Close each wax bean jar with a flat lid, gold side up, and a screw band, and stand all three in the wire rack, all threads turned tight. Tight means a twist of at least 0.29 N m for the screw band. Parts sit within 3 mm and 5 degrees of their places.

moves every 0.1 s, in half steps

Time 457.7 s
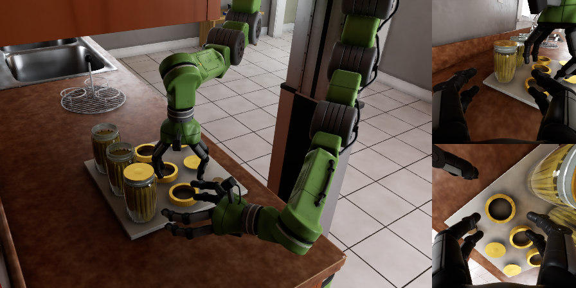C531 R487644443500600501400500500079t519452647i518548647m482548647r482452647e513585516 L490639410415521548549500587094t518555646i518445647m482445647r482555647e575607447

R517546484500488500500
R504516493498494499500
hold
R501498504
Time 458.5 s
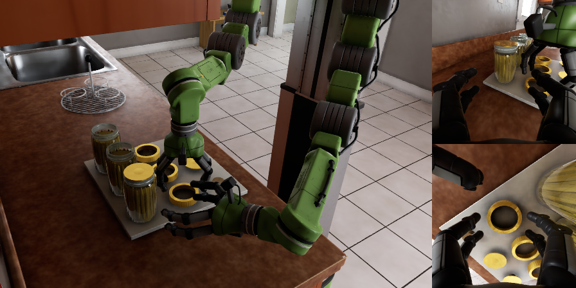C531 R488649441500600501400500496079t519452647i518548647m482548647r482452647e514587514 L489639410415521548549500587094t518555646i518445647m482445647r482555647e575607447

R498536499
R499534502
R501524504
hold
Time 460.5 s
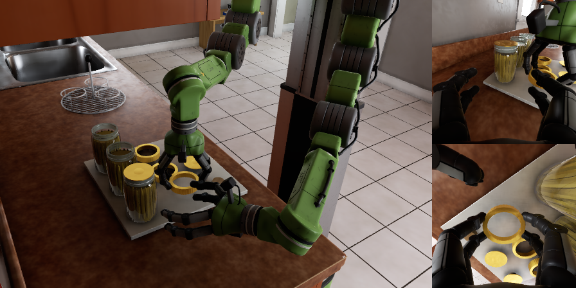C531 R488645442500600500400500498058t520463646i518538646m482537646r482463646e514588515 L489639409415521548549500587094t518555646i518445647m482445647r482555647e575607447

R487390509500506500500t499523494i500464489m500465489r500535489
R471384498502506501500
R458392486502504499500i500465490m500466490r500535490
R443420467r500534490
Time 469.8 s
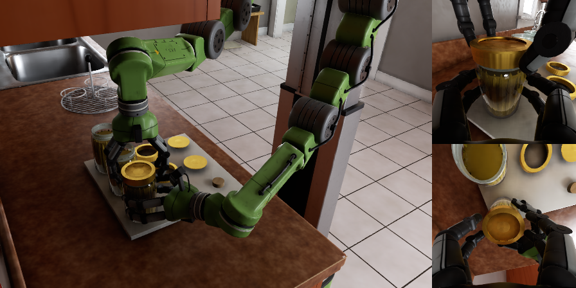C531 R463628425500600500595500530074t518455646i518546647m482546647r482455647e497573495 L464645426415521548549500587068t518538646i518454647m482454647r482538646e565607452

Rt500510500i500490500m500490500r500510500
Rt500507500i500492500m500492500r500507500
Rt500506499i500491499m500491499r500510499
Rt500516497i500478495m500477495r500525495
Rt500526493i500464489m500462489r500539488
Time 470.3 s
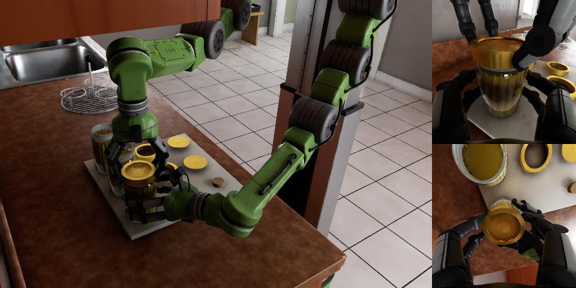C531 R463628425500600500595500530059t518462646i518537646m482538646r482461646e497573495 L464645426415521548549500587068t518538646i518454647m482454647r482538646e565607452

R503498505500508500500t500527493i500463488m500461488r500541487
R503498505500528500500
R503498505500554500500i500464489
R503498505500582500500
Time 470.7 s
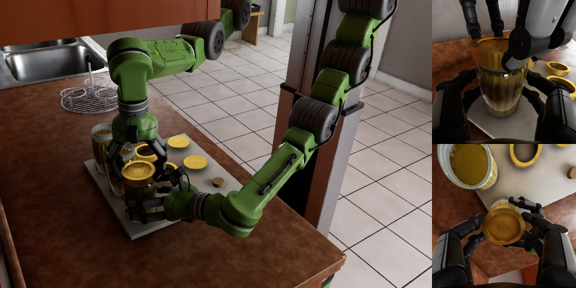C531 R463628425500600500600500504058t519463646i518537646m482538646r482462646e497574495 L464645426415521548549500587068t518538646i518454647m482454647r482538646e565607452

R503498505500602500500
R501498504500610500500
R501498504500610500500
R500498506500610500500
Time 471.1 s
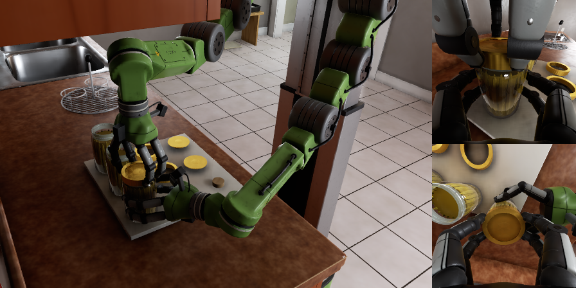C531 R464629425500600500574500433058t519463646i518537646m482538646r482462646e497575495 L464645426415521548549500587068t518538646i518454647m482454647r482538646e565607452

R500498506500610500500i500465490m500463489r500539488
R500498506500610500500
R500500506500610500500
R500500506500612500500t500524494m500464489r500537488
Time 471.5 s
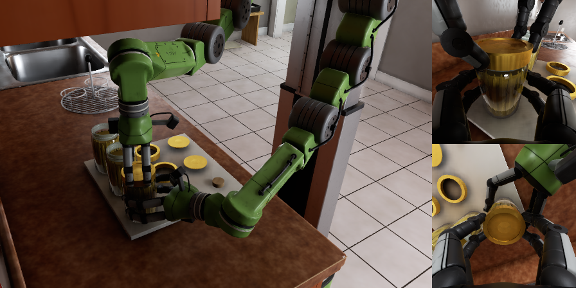C531 R464629425500600500505500400058t519463646i518537646m482538646r482462646e497576495 L464645426415521548549500587068t518538646i518454647m482454647r482538646e565607452

R500500506500610500500
R500500506500610500500
R502500507502602501500
R502500507502582501500
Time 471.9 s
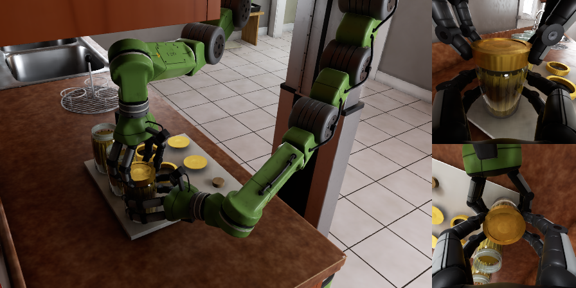C531 R464629425500600500436500423058t519463646i518537646m482538646r482462646e498576495 L464645426415521548549500587068t518538646i518454647m482454647r482538646e565607452

R502498507500556500500t499523494i500466490m500464490r500536489
R502498507500530500500
R500498506
hold
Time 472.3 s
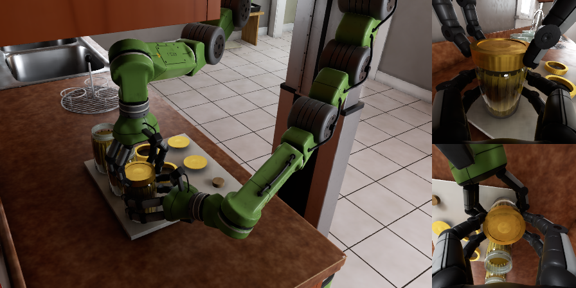C531 R464629425499600500424500435058t519463646i518537646m482538646r482462646e498577494 L464645426416521550551500586068t518538646i518454647m482454647r482537646e564607451

hold
R502498507500500500500 Lt500483497i500527496m500527496r500475495
R500498506500494500500 L502496499t500497500i500505500m500505500r500495500
R500498506501490498500 L512494495t500501500i500499500m500499500r500501500
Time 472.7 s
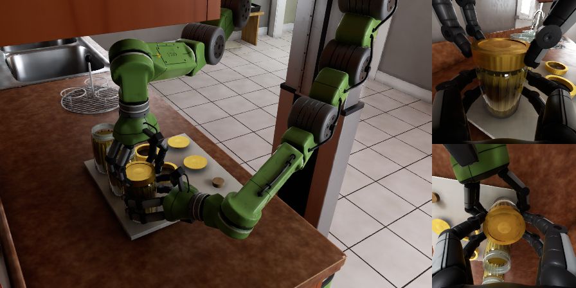C531 R464629425499600500427500431058t519463646i518537646m482538646r482462646e498577495 L465645426416521550551500586070t518539646i518453647m482453647r482539646e564607451

R500498506500490500500 L524492488t500501500i500498500m500498500r500501500
R500490506500494500500 L549486474t500501500i500498500m500498500r500501500
R504482507 L568482465t500501500i500497500m500497500r500501500
R508472515500496500500 L578480460t500509500i500493500m500493500r500509500
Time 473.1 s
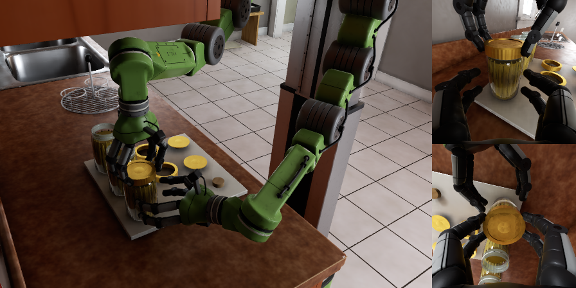C531 R464628426500600500430500428058t519463646i518537646m482538646r482462646e498577495 L475643419415521548549500587075t518541646i518451647m482450647r482541646e569608452

R517466528500494500500 L577480464t500514500i500488500m500488500r500515500
R526468549500488500500 L560482473i500491500m500491500r500513500
R534464564500484500500 L539490486i500496500m500496500
R533468568500484500500 L518492497i500502500m500501500
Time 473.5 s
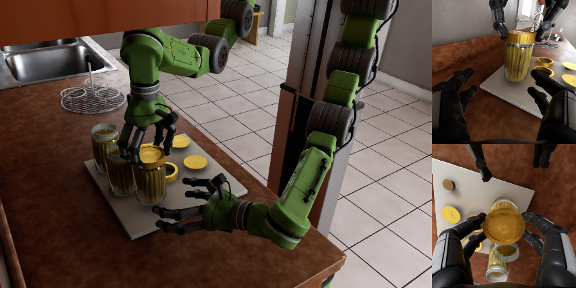C531 R469622435499600499437499422058t519463646i518537646m482538646r482462646e501585500 L485640413415521548549500587097t518554646i518441647m482441647r482554647e574608450

R529472566500484500500 Li500504500m500503500
R521480573502482499500 Lm500503500
R511480584502480499500
R498484593502478499500
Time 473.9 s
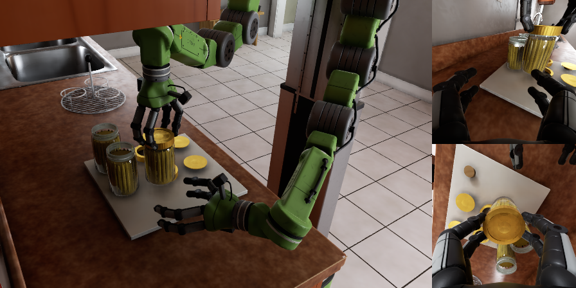C531 R473619450500600499447499415058t519463646i518537646m482538646r482462646e505585513 L486640413415521548549500587094t518555646i518445647m482444647r482555647e574608450

R483488597502476501500e512478574 Le497500497
R466490598502474501500i501466490m501465489r501536489
R453490599502474499500i501466490m501465489r501536489
R443492598502476499500i501466490m501465489r501536489e494488529 Le497492495
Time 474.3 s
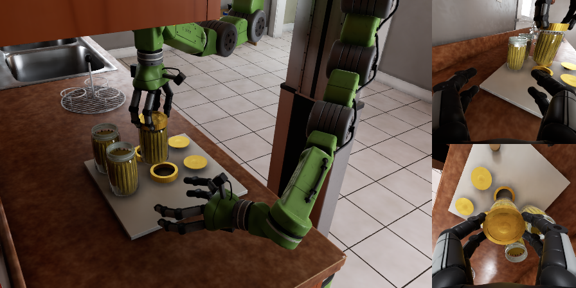C531 R465618470500600499463499407058t519463646i518537646m482538646r482462646e507583528 L486640414415521548549500587094t518555646i518445647m482444647r482555647e574608450

R437492598502476501500i501466490m501465489r501536489
R431492597502474501500i501466490m501465489r501536489
R428494598502474501500i501466490m501465489r501536489
R426492598502474501500i501466490m501465489r501536489
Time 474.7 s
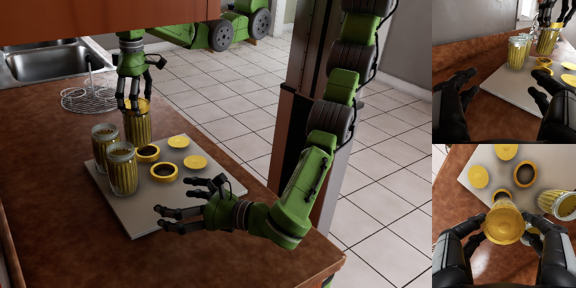C531 R451618489500600500480500402058t519463646i518537646m482538646r482462646e505582538 L485640414415521548549500587094t518555646i518445647m482444647r482555647e574607450

R424492597501474502500i501466490m501465489r501536489
R423490595499476502500i501466490m501465489r501536489
R421492594500476500500i502466490m502465489r502536489
R421490596502476501500i502466490m502465489r502536489e462476524 Le499500498
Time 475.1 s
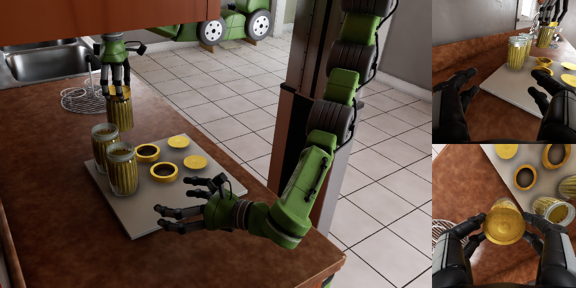C531 R435617509501600499498499400058t519463646i518537646m482538646r482462646e499580544 L485640414415521548549500587094t518555646i518445647m482444647r482555647e574607450

R421492594501474502500i502466490m502465489r502536489e460476524 Le499502498
R421490594501474502500i502466490m502465489r502536489e456478523 Le499504498
R421492594501476502500i502466490m502465489r502536489e450478523 Le499504498
R423490595501476502500i502466490m502465489r502536489
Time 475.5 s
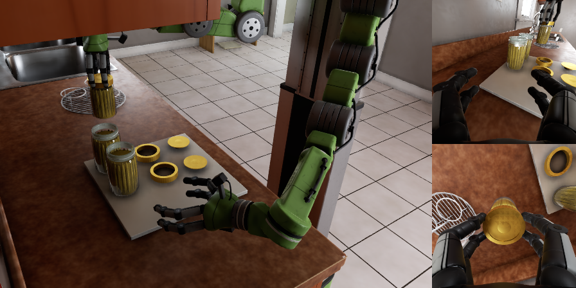C531 R418617528501600500516499401058t519463646i518537646m482538646r482462646e490575550 L485640414415521548549500587094t518555646i518445647m482444647r482555647e574608450

R424490593499476502500i502466490m502465489r502536489
R424488593499476502500i502466490m502465489r502536489
R421486594501476502500i502466490m502465489r502536489
R424486593501476502500i502466490m502465489r502536489
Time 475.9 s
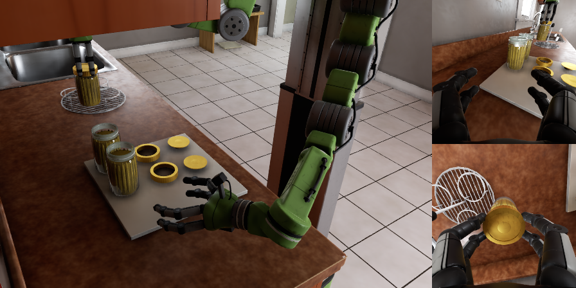C531 R402616547501600499533499406058t519463646i518537646m482538646r482462646e478570556 L485640414415521548549500587094t518555646i518445647m482444647r482555647e574608450

R426488591501478502500i502466490m502465489r502536489
R432490587501478504500i502466490m502465489r502536489
R435492581501478504500i502466490m502465489r502536489
R444494573501480504500i502466490m502465489r502536489
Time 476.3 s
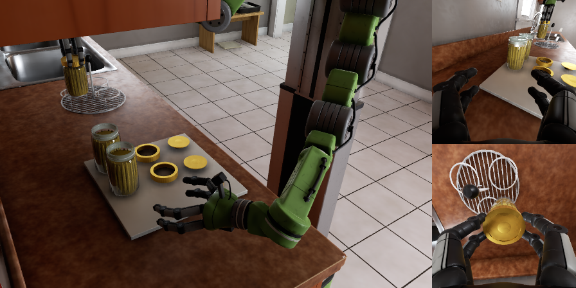C531 R387616565501600500547499412058t519463646i518537646m482538646r482462646e465564563 L485640414415521548549500587094t518555646i518445647m482444647r482555647e574608450

R453498563501484504500i502466490m502465489r502536489
R466502546501488502500i502466490m502465489r502536489
R482500526i502466490m502465489r502536489
R495496509499498502500i502466490m502465489r502536489
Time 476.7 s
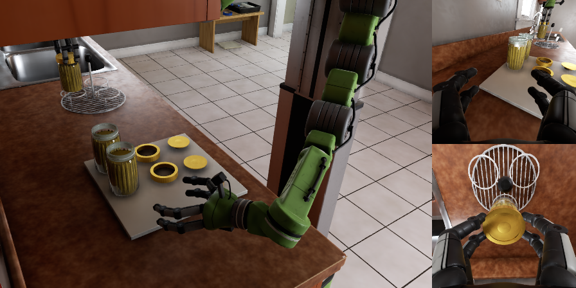C531 R380618574501600500554499416058t519463646i518537646m482538646r482462646e457559568 L485640414415521548549500587094t518555646i518445647m482444647r482555647e575608450

Ri502466490m502465489r502536489
Ri502466490m502465489r502536489e501512498 Le497490495
R504492499501500502500i502466490m502465489r502536489
Ri502466490m502465489r502536489
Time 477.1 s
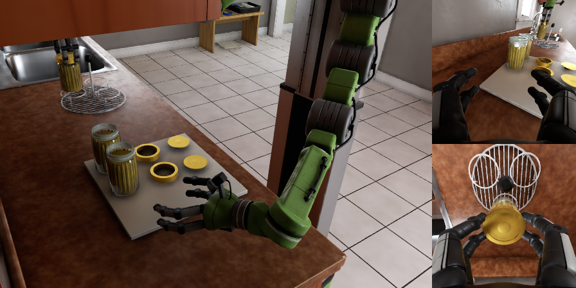C531 R380618574500600500554500416058t519463646i518537646m482538646r482462646e457561569 L485640414415521548549500587094t518555646i518445647m482444647r482555647e574607450

Ri502466490m502465489r502536489 L504500501
Ri502466490m502465489r502536489
Ri502466490m502465489r502536489
R507490496i503466490m503465489r503536489 L507498498
R510490495i503466490m503465489r503536489 L509500498
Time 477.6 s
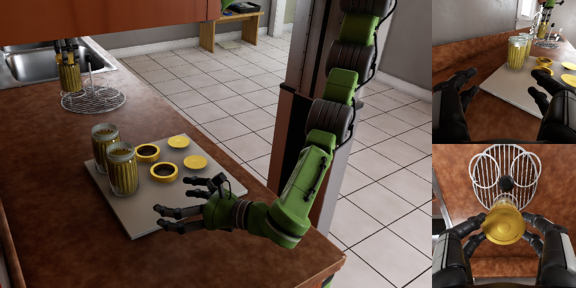C531 R380618574500600500554500416058t519463646i518537646m482538646r482462646e458561568 L485640414415521548549500587094t518555646i518445647m482444647r482555647e574607450

Ri503466490m503465489r503536489
Ri503466490m503465489r503536489
R504492499i503466490m503465489r503536489
Ri503466490m503465489r503536489
R505494497i503466490m503465489r503536489
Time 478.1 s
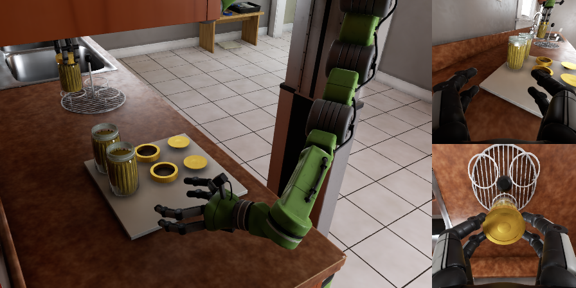C531 R380618573500600500554500416058t519463646i518537646m482538646r482462646e458561568 L486640414415521548549500587094t518555646i518445647m482444647r482555647e575607450

R507498498i503466490m503465489r503536489
R507508496i503466490m503465489r503536489
R507524498i503466490m503465489r503536489 L504498499
R507536498i503466490m503465489r503536489
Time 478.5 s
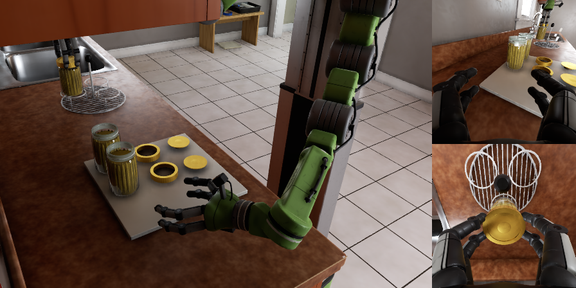C531 R381622573500600500554500416058t519463646i518537646m482538646r482462646e458563568 L486640414415521548549500587094t518555646i518445647m482444647r482555647e575607450

R506540500i503466490m503465489r503536489
R504536499i503466490m503465489r503536489
R504526499i503466490m503465489r503536489
R504512499i503466490m503465489r503536489
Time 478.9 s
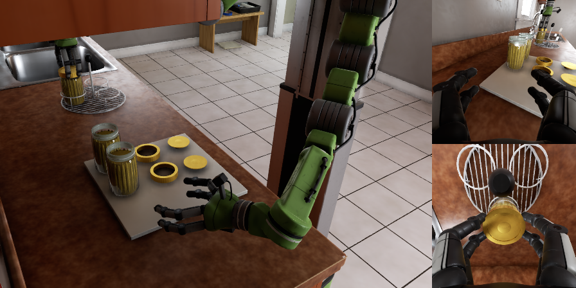C531 R381630573500600500554500416058t519463646i518537646m482538646r482462646e458568568 L486640414415521548549500587094t518555646i518445647m482444647r482555647e575607450

Ri503466490m503465489r503536489
R506494500i503466490m503465489r503536489
Ri503466490m503465489r503536489
Ri503466490m503465489r503536489
Rt499523494i503466490m503465489r503536489
Ri503466490m503465489r503536489
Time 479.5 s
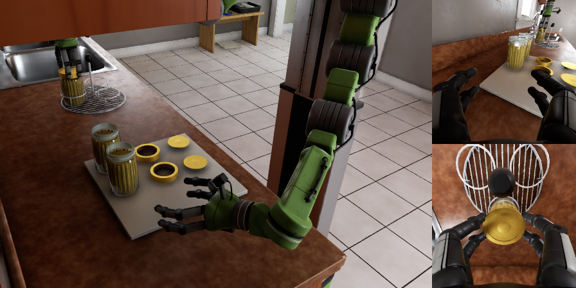C531 R381630573500600500554500416058t519463646i518537646m482538646r482462646e459568568 L486640414415521548549500587094t518555646i518445647m482444647r482555647e575607450

R504496499i503466490m503465489r503536489
Ri503466490m503465489r503536489
R506496500i503466490m503465489r503536489
Ri503466490m503465489r503536489
Ri504466490m503464489r503536489
R504500499t499521495i503469492m503468491r503533491
Rt499510499i502485498m502485498r502516498 L495498509500502500500
R504498499t500499500i500500501m500500501r500500501 L485496525500506500500
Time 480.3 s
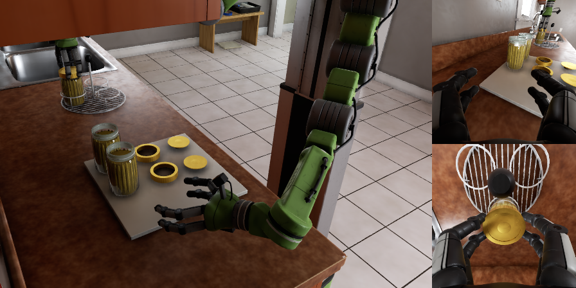C531 R381630573500600500554500416058t519463646i518537646m482538646r482462646e458568568 L485640414415521548549500587094t518555646i518445647m482444647r482555647e574607450

R504484501t500499500i500501500m500501500r500499500 L470496541500510500500
R504466499t500499500i500502500m500501500r500499500 L460496553500512500500
R512454493500490500500t500499499i500502499m500502499r500499499 L456494558499514502500
R526454480500478500500t500497500i500503500m500503500r500497500 L461494557501514502500
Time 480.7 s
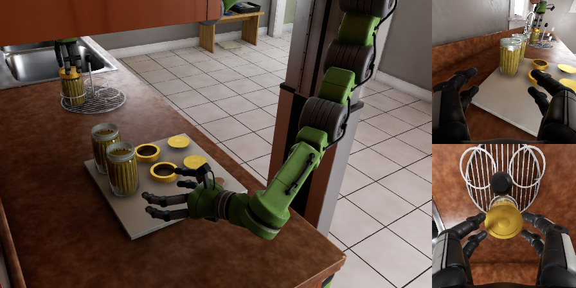C531 R381625572500600500556500417062t519461646i518540646m482540646r482460647e459566568 L477640424419521555556500583094t518555646i518445647m482444647r482555647e570607452

R550468462500460500500t500496500r500497500 L471494544502510501500
R570484445500446500500r500498500 L485496525500506500500
R586500431501434498500
R593508423501426498500 L501498502
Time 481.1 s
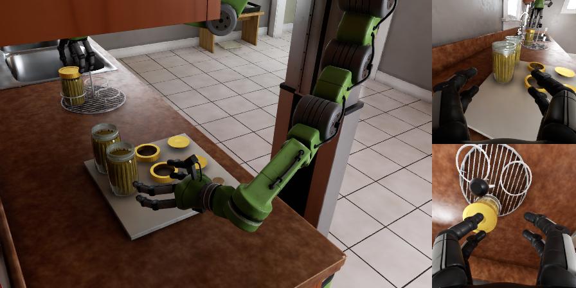C531 R394622562499600500581501441069t519457646i518542647m482543647r482457647e471570563 L473639431422521559561500580094t518555646i518445647m482444647r482555647e568607453

R599514416501422498500
R603520415501420498500
R606524414499418496500e583530472
R606526412499416496500e577542476 Le499500498
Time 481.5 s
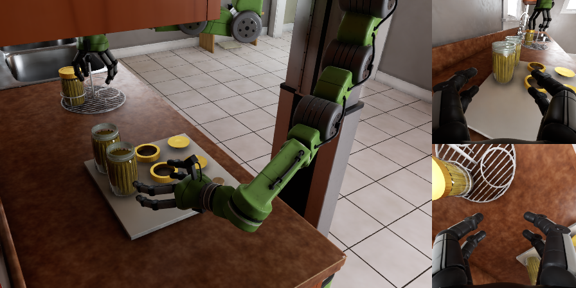C531 R414625545499600500600501493069t519457646i518542647m482543647r482457647e490577557 L473639431422521559561500580094t518555646i518445647m482444647r482555647e568607453

R607528410501414498500e575552478 Le499496498
R607528408501414498500e571554483 Le497492497
R609528410499416496500e565550485 Le497492497
R609528410499416496500e563536491
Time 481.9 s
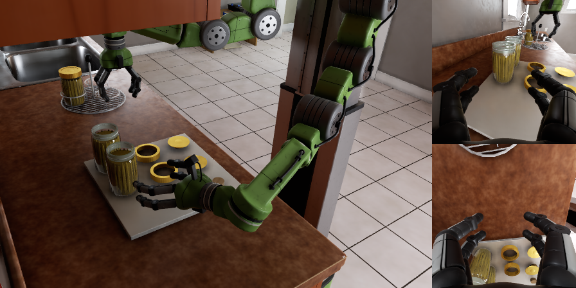C531 R435631526499600500586501551069t519457646i518542647m482543647r482457647e505587553 L473639431422521559560500580094t518555646i518445647m482444647r482555647e567606453

R609530410499416498500e558532494 L502498501e499496498
R609530410499414498500
R609530410499416498500
R606528412501416498500
